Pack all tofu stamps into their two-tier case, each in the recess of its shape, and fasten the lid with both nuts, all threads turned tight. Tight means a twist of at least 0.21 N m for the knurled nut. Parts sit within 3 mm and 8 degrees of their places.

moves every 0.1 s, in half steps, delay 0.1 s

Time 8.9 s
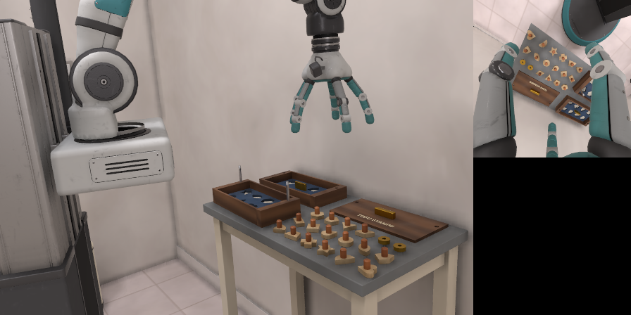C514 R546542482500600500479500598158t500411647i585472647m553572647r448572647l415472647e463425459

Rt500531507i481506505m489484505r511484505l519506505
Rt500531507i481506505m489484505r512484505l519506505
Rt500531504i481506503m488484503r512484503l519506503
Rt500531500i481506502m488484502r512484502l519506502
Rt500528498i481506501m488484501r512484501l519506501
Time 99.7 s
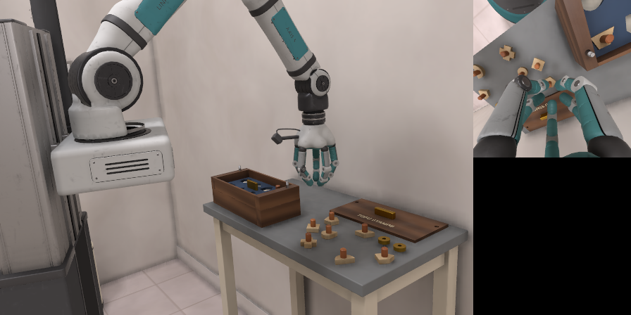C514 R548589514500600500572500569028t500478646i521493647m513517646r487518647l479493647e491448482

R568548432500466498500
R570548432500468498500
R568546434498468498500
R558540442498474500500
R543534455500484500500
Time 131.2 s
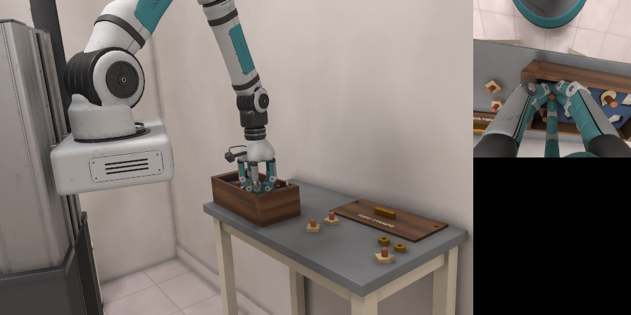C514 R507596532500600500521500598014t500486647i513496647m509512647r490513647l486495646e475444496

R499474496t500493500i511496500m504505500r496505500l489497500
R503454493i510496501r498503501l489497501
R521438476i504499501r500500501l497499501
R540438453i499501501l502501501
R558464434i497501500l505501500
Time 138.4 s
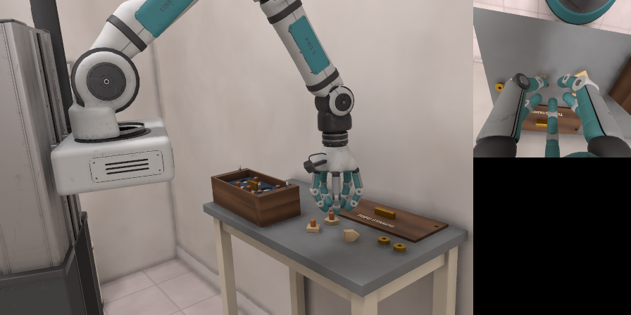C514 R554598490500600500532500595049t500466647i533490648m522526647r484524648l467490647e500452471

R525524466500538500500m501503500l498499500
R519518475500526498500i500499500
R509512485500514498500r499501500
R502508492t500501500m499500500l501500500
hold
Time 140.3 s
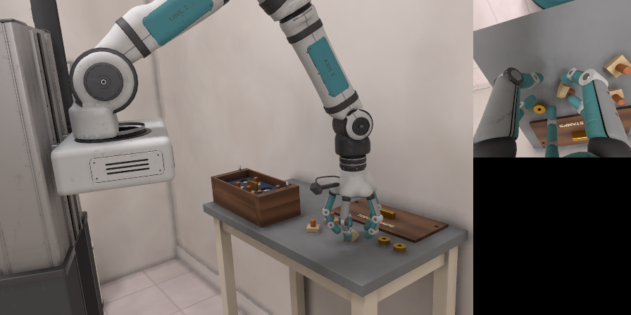C514 R560609483500600500556500583059t500463647i535489647m523530646r478530647l464489647e507460469

hold
R500496490
R500494480
R501492476
R500494478
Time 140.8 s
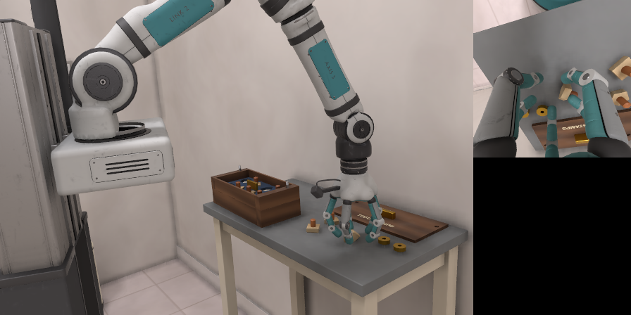C514 R560609479500600500556500583059t500463647i535489647m523530646r478530647l464489647e507460467

R500496480
R498498481
R498500481
R500500482
R500494482
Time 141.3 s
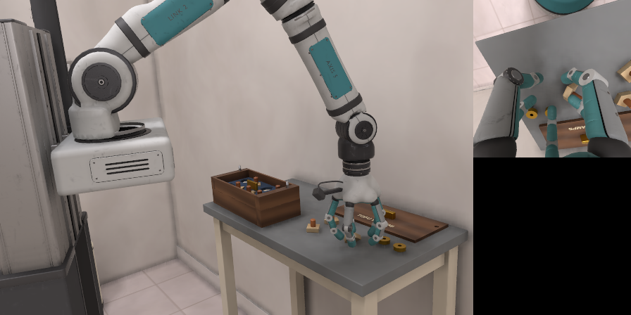C514 R560609475500600500556500583059t500463647i535489647m523530646r478530647l464489647e507459465

R499488484
R499480484
R499474484
R501464486
R500462490
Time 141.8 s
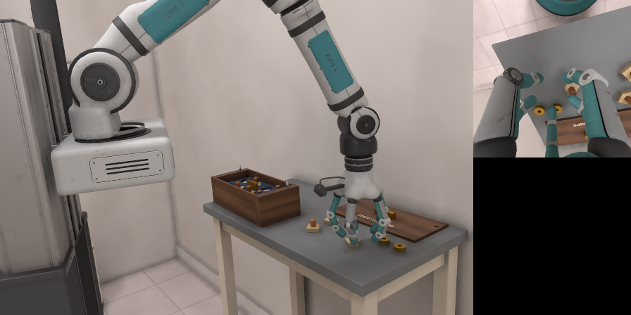C514 R560603471500600500556500583059t500463647i535489647m523530646r478530647l464489647e505455462

R499474494
R498490498
hold
hold
hold
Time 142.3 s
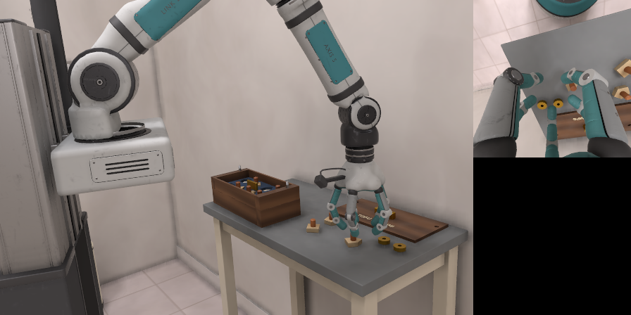C514 R560600470500600500556500583059t500463647i535489647m523530646r478530647l464489647e503453461

hold
R497492504500494500500t500503500i496501500m498498501r503496500l503500500
R496488511500482500500t500507500i493502500m496495501r505494500l507501500
R495504536500460500500t500510500i490503500m494493500r507491500l510502500
R495524558500444500500t500511500i489504500m493491500r507490500l511503500
R496532554500452500500i494502500m493491500r504495500l511504500
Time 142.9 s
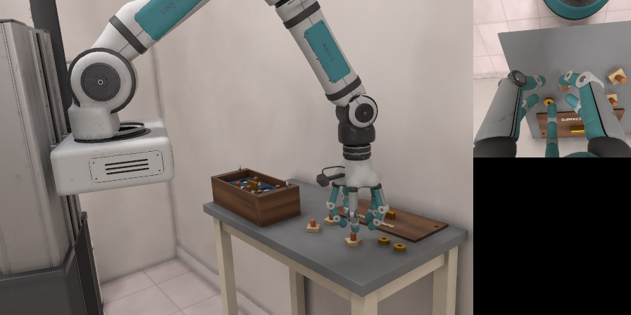C514 R560602478500600500532500595041t500472647i527491647m518524647r484522647l472490647e504455466

R495526536500468500500t500505500i494502500m497495500r503495500l505502500
R497516516t500502500i498500499m498498499r501498499
R497508504502496498500t500504498i493502497m497496497r505494497l504502497
Rt500501500i498501500m498498500r501499500l502501500
R498500498500500500500t500502499i497501499m498497499r502497499l504501499
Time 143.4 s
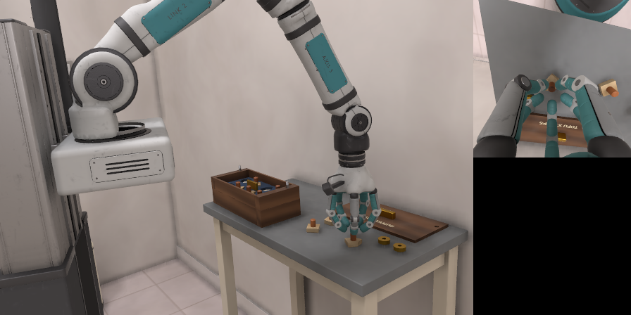C514 R559606483500600500517500598026t500479646i519494645m513517645r489516646l479494645e505458469

Rt500504498i494502497m496495497r504495497l506502497
Rt500508496i489504494m493491494r507490494l511503494
Rt500499501i501500501m500501501r500500501l499500501
R498506498t500500502i501499503m501501503r499501503l498499503
R498514498t500499503i503499504r498502504l497499504
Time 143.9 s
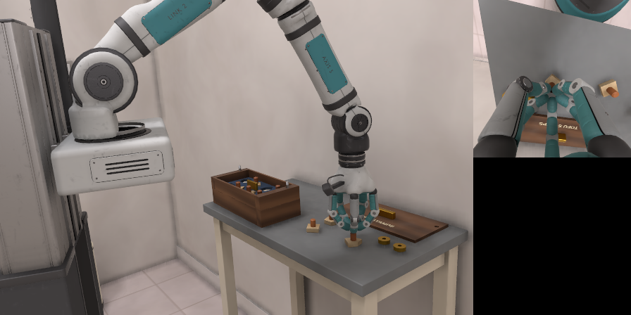C514 R559607483500600500517500598018t500481645i516495645m510514645r491512645l484495645e506458469

R500516498t500502502i499500502m500499502r501498502l501500502
R500512498t500504501i496501501m498497501r503496501l503501501
R498508498t500505500i496501500m497496500r503496500l504501500
R498504498t500506500i495502500m497496500r504495500l505502500
Rm497495500r502498499l505502500
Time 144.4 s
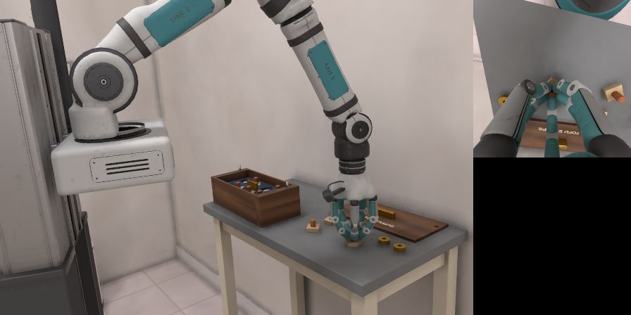C514 R559610483500600500517500598012t500486647i514495647m508511647r492510648l486495647e507461469

Rt500500499i499500500m497496500l505502500
Rt500504498i495501498m498497498r504494497l503501498
Rt500507496i490503494m495493494r507490494l507502495
R498496498t500511495i486505492m492490492r509487492l512504492
R496474499500498500500t500511494i486505491m492489492r510487491l512504492
R493450507500494500500
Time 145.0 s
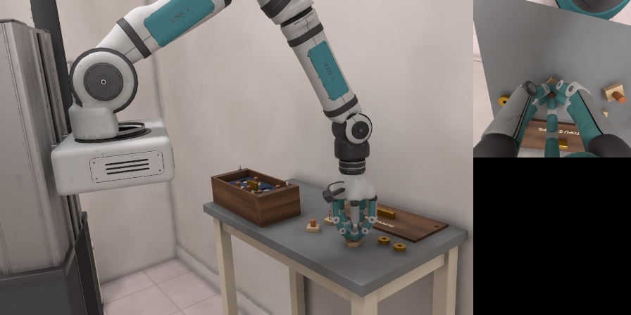C514 R559610483500600500517500599009t500487647i512496647m507510647r493509648l488496647e506459469

R478430528500488500500r509487491
R461424552500484500500
R449432572500484500500
R443444581500484500500
R441454584502484500500
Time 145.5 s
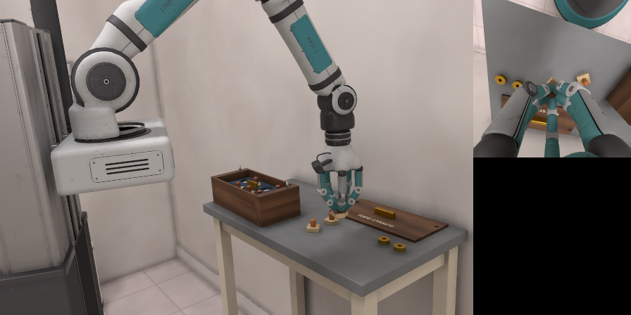C514 R551592496501600499505501600009t500487647i512496647m507510647r493509648l488496646e493446475

R438460586502482502500
R436466585500482502500
R438468588500484500500
R438472590502484500500
R436476589502484500500
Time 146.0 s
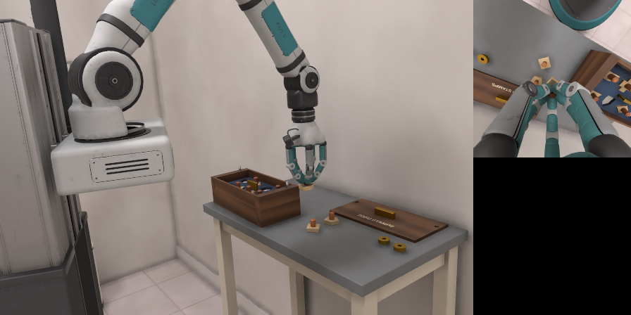C514 R535583520501600499489501599009t500487647i512496647m507510647r493509648l488496646e480441484

R436482589502484502500
R436490589502482502500
R436506589502482500500
R439524582502484500500
R458546559502488500500
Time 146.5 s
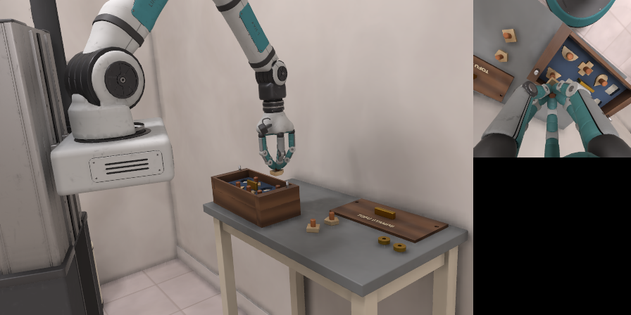C514 R518581546501600500473501596009t500487647i512496647m507510647r493509648l488496646e473443496

R475560534502492500500
R489548512
R496524501500498500500
hold
R499500496502500500500
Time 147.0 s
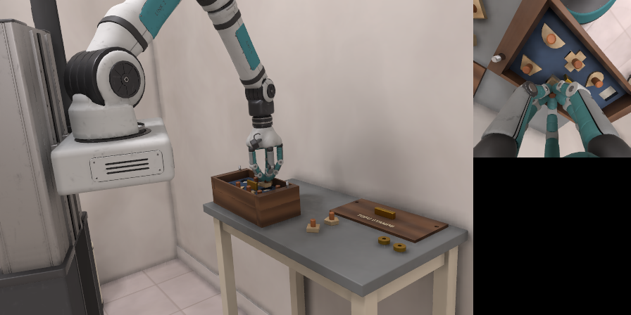C514 R513593553500600499468501595009t500487647i512496647m507510647r493509648l488496646e475449503

hold
hold
hold
R498500500500502500500
R498502500
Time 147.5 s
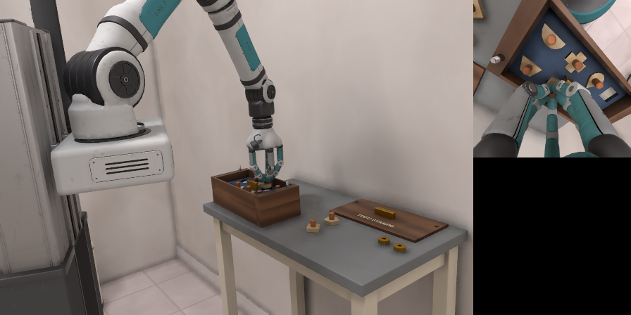C514 R513593553500600500469500595009t500487647i512496647m507510647r493509648l488496646e475449503

R498506500500502500500
R498508498
R498508498
R498508498
hold
